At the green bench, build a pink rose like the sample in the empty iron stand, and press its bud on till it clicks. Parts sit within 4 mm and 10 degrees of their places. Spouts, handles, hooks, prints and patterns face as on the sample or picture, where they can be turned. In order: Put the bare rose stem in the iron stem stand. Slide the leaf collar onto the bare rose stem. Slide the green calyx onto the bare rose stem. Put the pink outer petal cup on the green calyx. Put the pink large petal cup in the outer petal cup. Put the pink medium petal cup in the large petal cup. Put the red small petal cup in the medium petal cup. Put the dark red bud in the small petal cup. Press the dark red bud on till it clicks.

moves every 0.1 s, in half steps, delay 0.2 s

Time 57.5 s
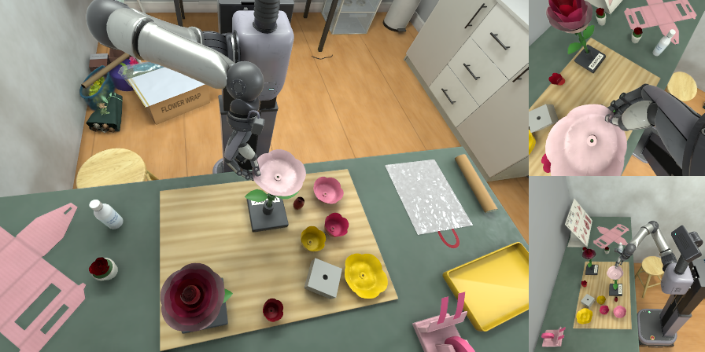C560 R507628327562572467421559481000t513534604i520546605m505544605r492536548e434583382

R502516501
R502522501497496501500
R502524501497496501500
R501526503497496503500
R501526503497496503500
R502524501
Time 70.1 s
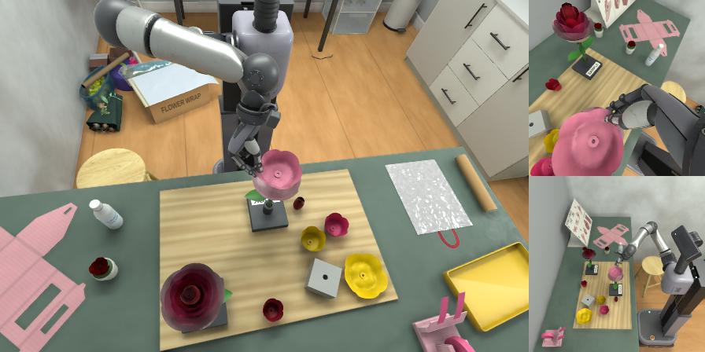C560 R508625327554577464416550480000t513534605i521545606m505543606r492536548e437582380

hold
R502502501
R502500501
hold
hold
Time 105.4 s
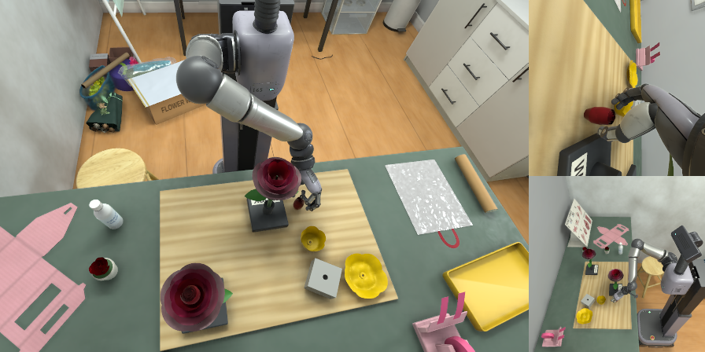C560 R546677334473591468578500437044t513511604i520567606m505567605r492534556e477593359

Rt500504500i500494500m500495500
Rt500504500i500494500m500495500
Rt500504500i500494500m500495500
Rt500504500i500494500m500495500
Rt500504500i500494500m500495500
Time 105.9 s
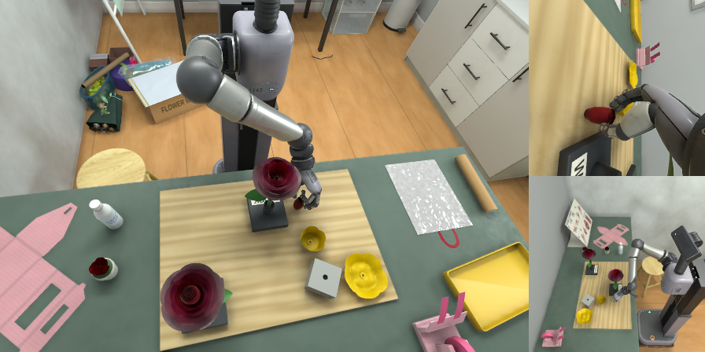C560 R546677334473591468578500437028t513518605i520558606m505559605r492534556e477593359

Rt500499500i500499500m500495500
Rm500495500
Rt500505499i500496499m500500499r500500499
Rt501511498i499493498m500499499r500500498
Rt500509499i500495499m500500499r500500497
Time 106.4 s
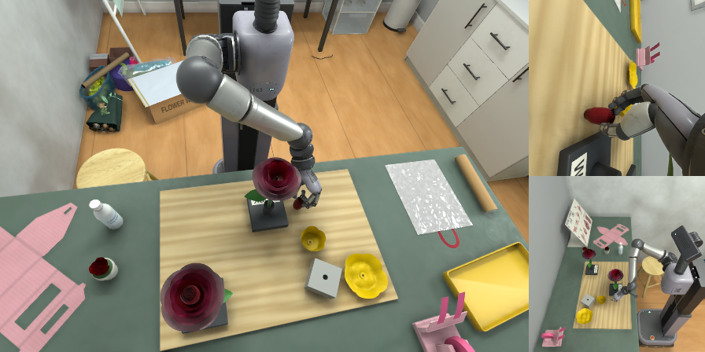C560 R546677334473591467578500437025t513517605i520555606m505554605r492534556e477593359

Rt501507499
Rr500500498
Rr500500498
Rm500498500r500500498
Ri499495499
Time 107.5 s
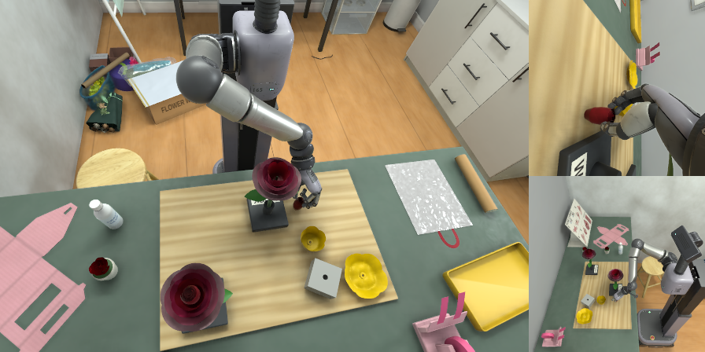C560 R546677334473591467578500437023t513519605i521554606m505555605r492535550e477593359

hold
Rr500501499
Ri499494498
Rm500497499
R499496502
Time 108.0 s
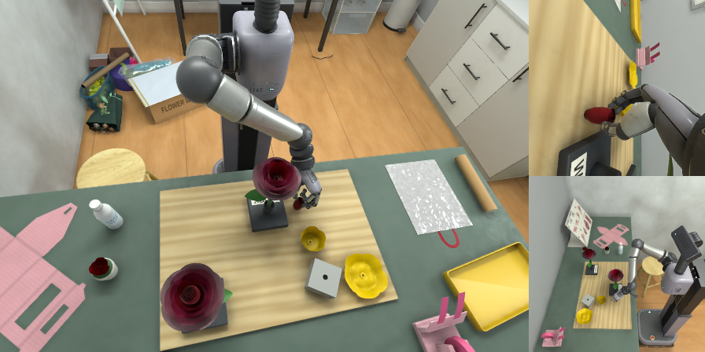C560 R546677334473591467578500437023t513519604i521554606m505555605r492535549e477593359

R499484502
R501466503498504499500
R502440501498512499500
R502420501500522500500e497462520
R503404499500532500500e502458526
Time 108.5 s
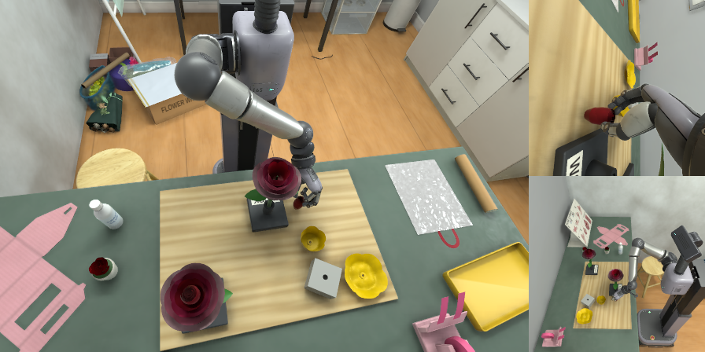C560 R545672334473591468576500435023t512519604i521554606m505555605r492536549e476590361

R502398501500540500500e509456529
R502394501500544500500e517456531
R502392501500546500500t502508499r500500499e520458533
R502394501499546502500e525464532
R502394501499548502500
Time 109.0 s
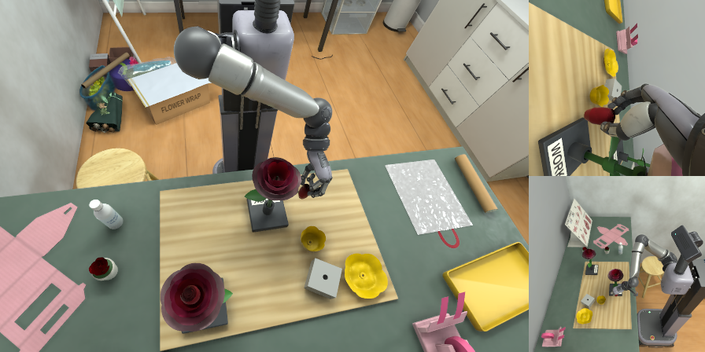C560 R545651334465591477555499416023t513519604i521554606m505555605r492536548e478581367

R502394501500548500500
R502392501500546500500
R500390500500546500500
R494392498500546500500
R487398495500546500500
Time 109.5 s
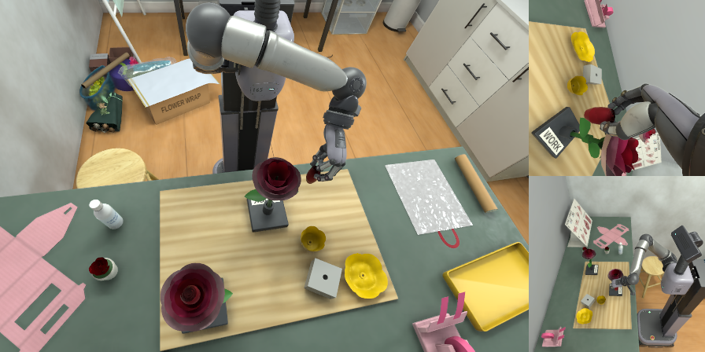C560 R545628334459591490522500402023t513519605i521554606m505555605r492536548e484575374

R479412495500544500500
R467430491500546500500e524486523
R456448487500546500500e517484525
R445470483499546502500e507484523
R434486481499544502500e496484518
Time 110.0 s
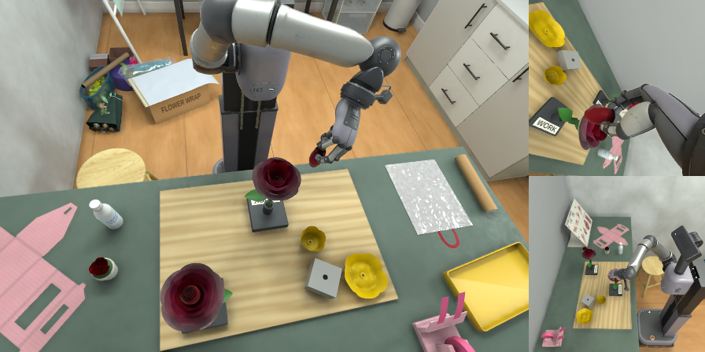C560 R540610333458591505487500401023t513519605i520554606m505555605r492536548e489571379

R422500479499544502500e482488509
R421506479500538500500e475488506
R432510483500526500500e472490507
R453510488e478490509
R476508496
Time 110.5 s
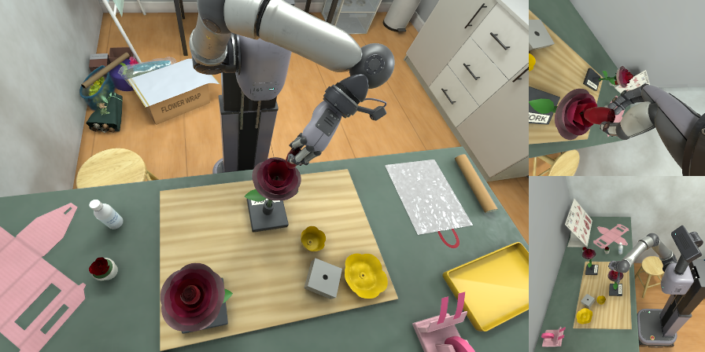C560 R525609328462591517459500409023t513519605i521554606m505555605r492536548e486568382

R492502499
hold
hold
R500500500
hold
hold
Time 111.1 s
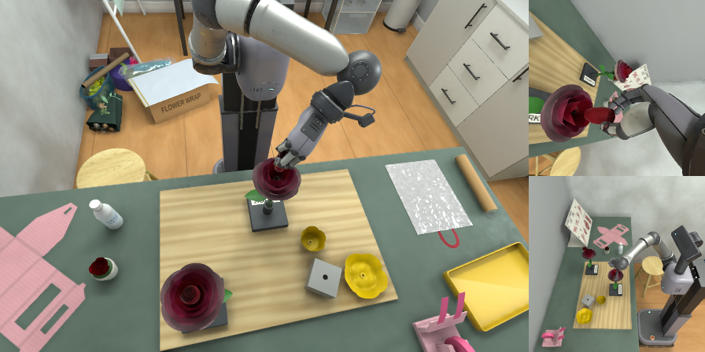C560 R521610328462591518457500410023t513519605i521554606m505555605r492536548e484567383

hold
R502506501499500497500
R500516500498500495500
R500526500
R499534502
R501536503
R501538503501500498500m500499500
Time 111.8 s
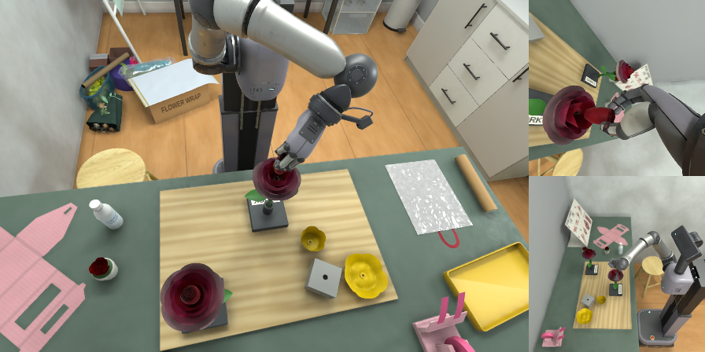C560 R521613327463592517457500410023t513519605i521554606m505555605r492536548e483568382

R501534503
R501528503
R501518503
R502510501
hold
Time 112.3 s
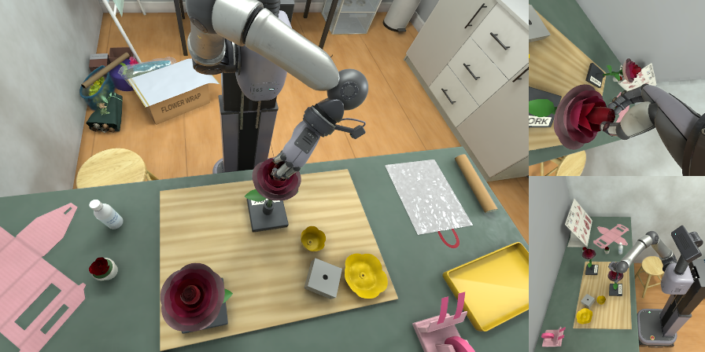C560 R521621327464592517457500410023t513519605i521554606m506555605r492536548e482569380

hold
hold
hold
Rt501506499i499496499
Rt500501500i500499500m500499500
Rt500499500i500501500m500501500
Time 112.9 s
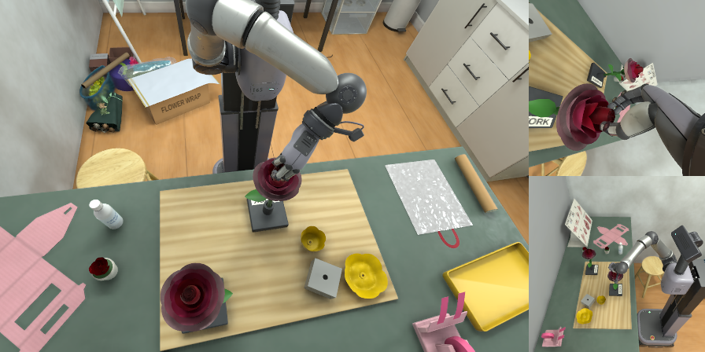C560 R521622327464592517457501410023t513519605i521554606m506555605r492536548e482569380

Rt500498500i500502500m500503500
Rt500497500i500504500m500504500
Rt500495500i500507500m500506500r500500501
Rt500498500m500505500r500499504
Rt500501500
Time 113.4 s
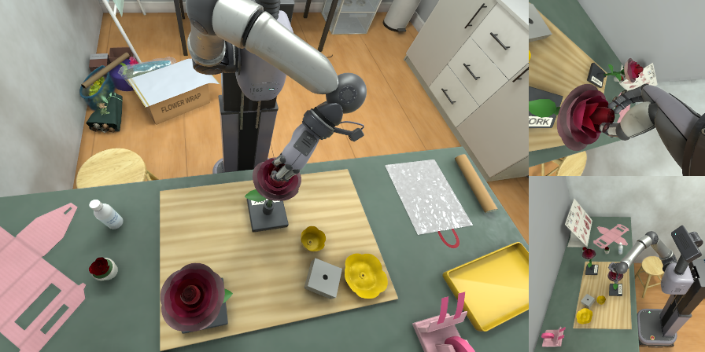C560 R521622327464592517457500410029t513516605i521558606m506558605r492536548e482569380

Rt500502500i499501500r500499505
Rr500499504
R501496503t500496500i500505500m500505500
R501488503t500495500
R499480504498500495500r500500501
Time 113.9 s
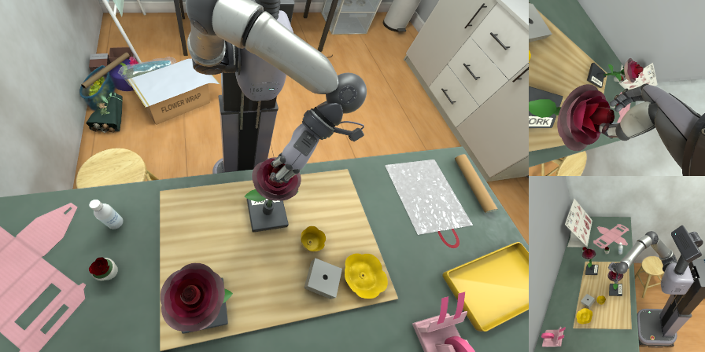C560 R521622327464592517457500410034t513516605i520562606m506563605r492534554e482569380

R498478506491500484500m500502500
R496480505486500472500
R494482506483500464500
R492484506482500460500
R494484506480500459500
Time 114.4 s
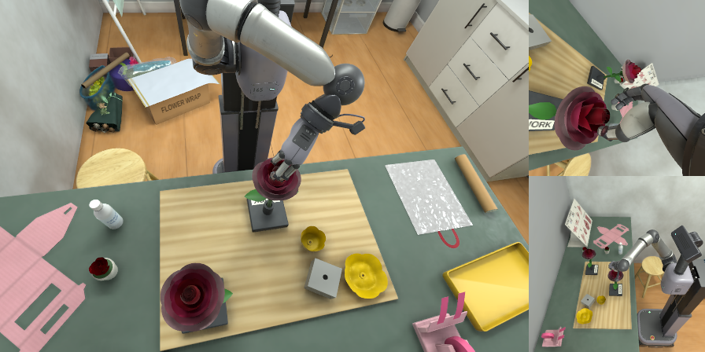C560 R521618328474596512457500409044t513511605i520567606m506568605r492534555e476567382

R495484507480500459500
R495484509480500459500
R495484509482500462500
R495488507484500467500
R498490506488500475500e451514502
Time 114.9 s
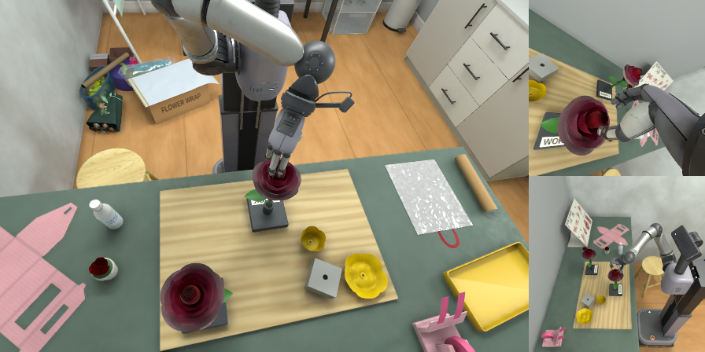C560 R521615328504600498458500409044t513511605i520567606m506568605r492534555e460565387

R501494503493500485500e468514495
hold
hold
hold
hold
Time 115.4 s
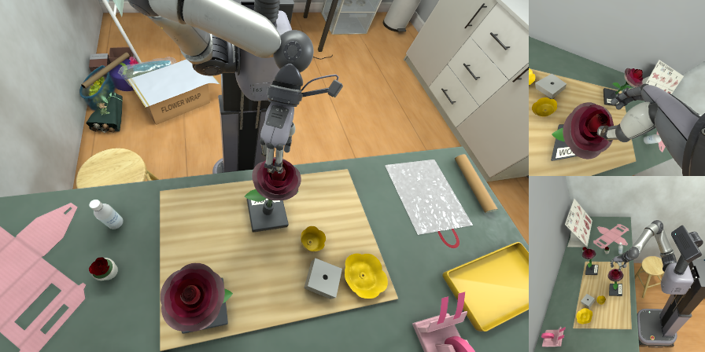C560 R520614329519598491458500409044t513511605i520567606m506568605r492534555e454567387

hold
Rt507503500i500506499m500502500
Rt528517497i501518498m500512502r500499509
Rt543537486i501535490m499533499r498512533
Rt538553471i501540482m498549488r495551544
Rt510559462i501533479m498541484r494585517
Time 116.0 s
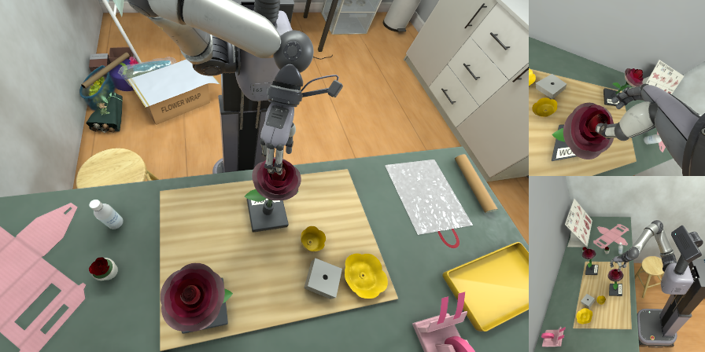C560 R521614329519598491458500409045t531519604i521579605m506576607r492533561e454567387

Rt492544469m499523486r495576492
Rt490521484i501509492m499509493
Rt492506498i498498503m500501499r500510492
Rt496493507i493476518m499474513r501490507
Rt491481511i491449525m500436510r503454518
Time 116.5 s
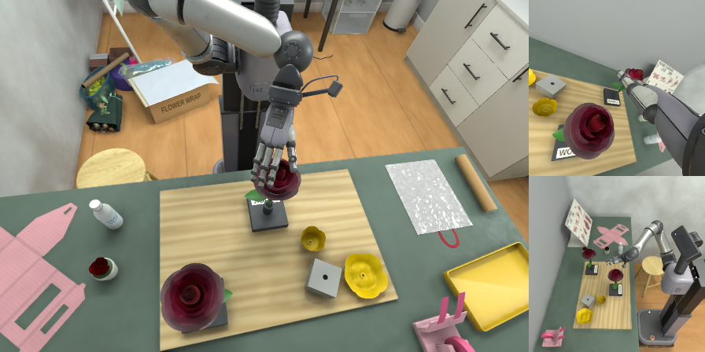C560 R521614329519598491458500409025t553584563i522620582m504624591r485620584e454567387

Rt483469508i494435517m501420478r505423496
Rt473462498i499446505m502442462r505429464
Rt478470494i501471498m501476466
Rt484481495m501496485
Rt494493498m500498494
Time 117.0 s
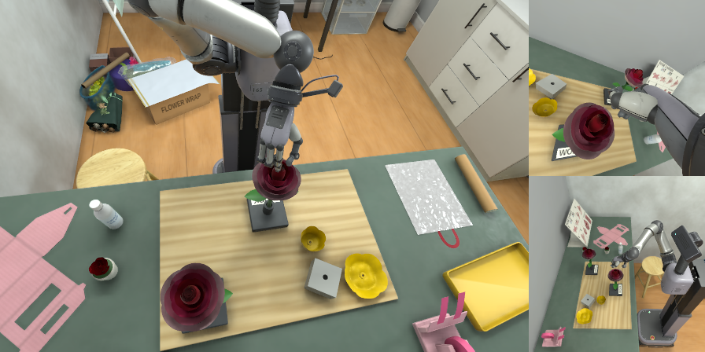C560 R521614329519598491458500409000t529551572i514549607m505538574r491536573e454567387

Rt496496498i500497499m500500496r500500495
R501502503t498498499i500496499m500500497
R499508502
R500512500
R502514501
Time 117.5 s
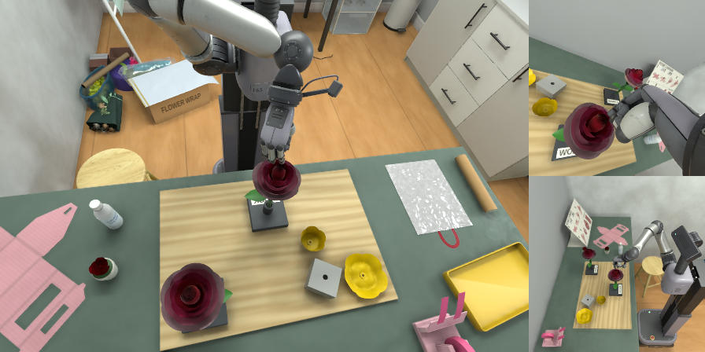C560 R521614329519598491458500409000t518537568i514542605m505537563r491533556e453567387

R502514501
R502514501
R502514501
R502512501
R502512501
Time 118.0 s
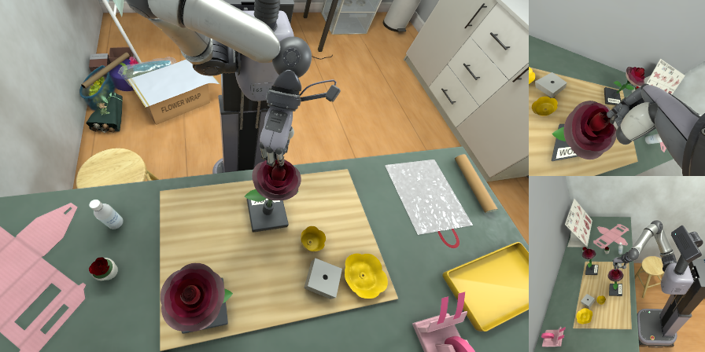C560 R520617329519598491458500409000t517537568i514541605m505537563r491533556e453568386

R504512501
R503514503
R501518503
R502522501
R503524499
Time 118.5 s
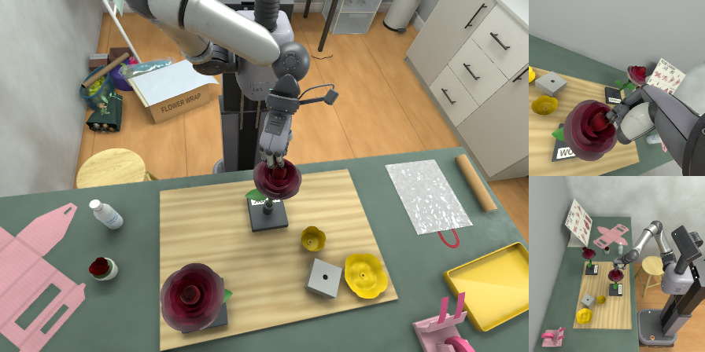C560 R520619329519598490458499409000t517537568i515537603m505537563r491533556e453568386

R503526499i499506503
R503530499i498509504
R503534499i498510504
R503538497i498510504
R505540498i498513505
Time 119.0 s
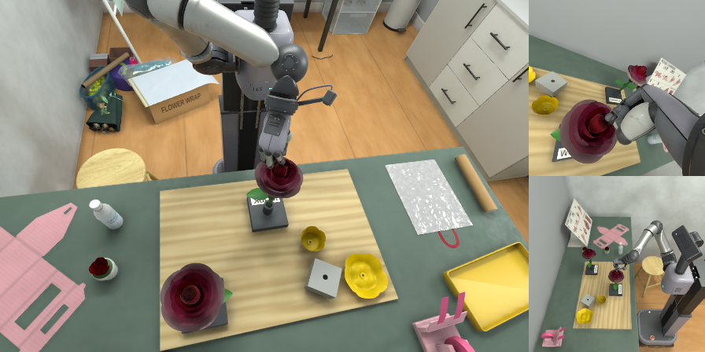C560 R520620329520598490458499409000t517536568i516531601m505537563r491533556e453568386

R505544498i497519508
R507546498503500503500i496520508
R506548500i496523510
R507500498501500503500i495526511
Ri494530513
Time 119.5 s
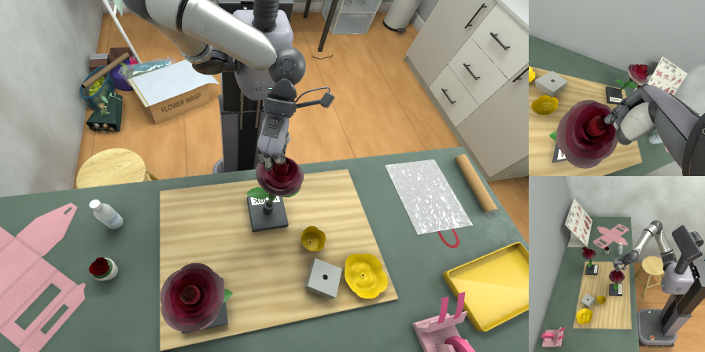C560 R520622329521597490457500410000t517537568i518525595m505537563r491533556e453568385

Ri495530512
Ri496524507
Ri497520505
Ri498511504
R503520499503500503500i499507503
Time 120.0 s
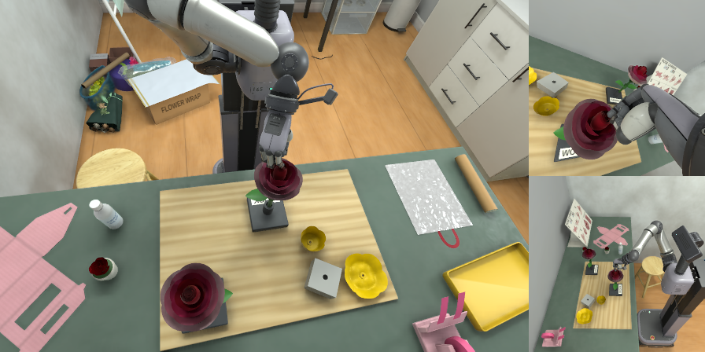C560 R521619329520597490457499409000t517537568i514543604m505537563r491533556e453568386

R503520499i499505502
R503518499i499504502
R503512497i499503502
R503502497i499503501
R503488497i500503501
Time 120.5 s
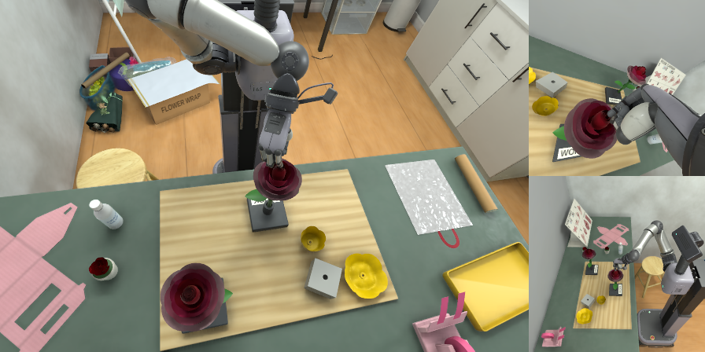C560 R520619329520598490457499409000t517537568i515540604m505537562r491533556e453568386

R503466499
R501442503i500500501
R499424510i500497499e494494511
R494416517i500498499e490500505
R490418522i500499500e487500506
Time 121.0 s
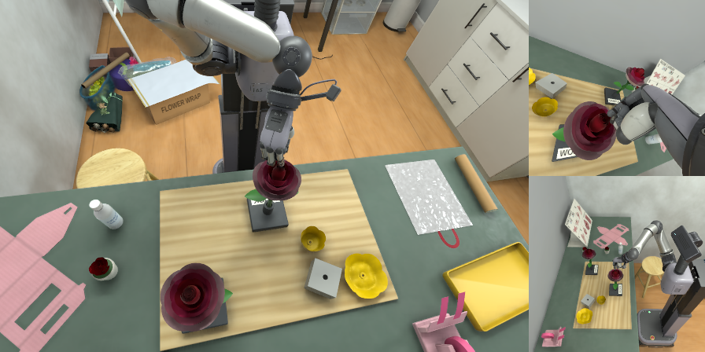C560 R520613329519598491457500410000t517537568i514543605m505537562r491533556e453567387

R488426528e483504505
R487440531e484504503
R488456530
R490472522
hold
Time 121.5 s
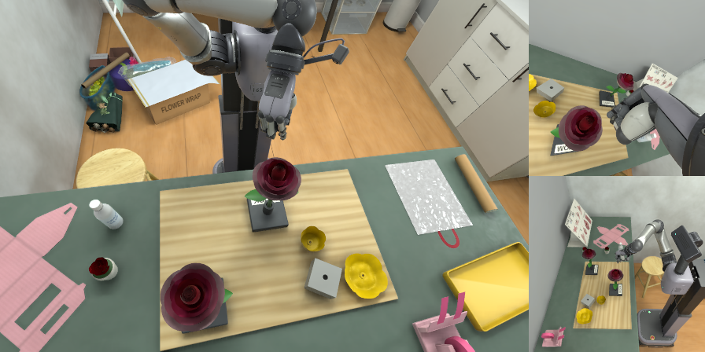C560 R518598333519598491457500410000t517537568i514540604m505537563r491533556e450567388

hold
hold
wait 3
Rt500500506i499508502m500500503r500500501
Rt499493524i499524504m499502517r500499511
Rt496473535i500536502m499519535r499511534
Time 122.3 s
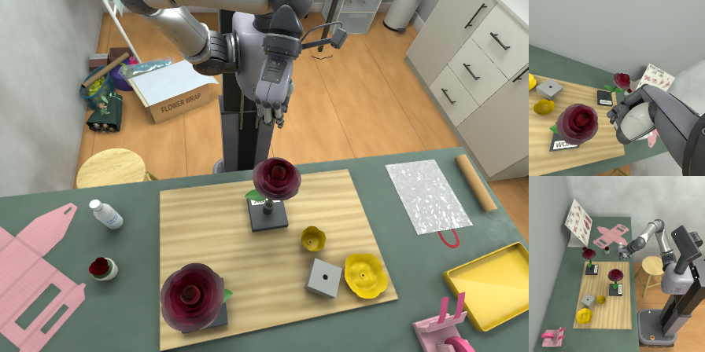C560 R517595336519598491457500410000t517537568i514540605m505537563r491533556e449567389

Rt496457529i504539498m499546538r498537544
Rt497461513i502524496m499545524r498551534
Rt499475500i502516496m499531507r499544513
Ri502507498m500516500
Rr500511498
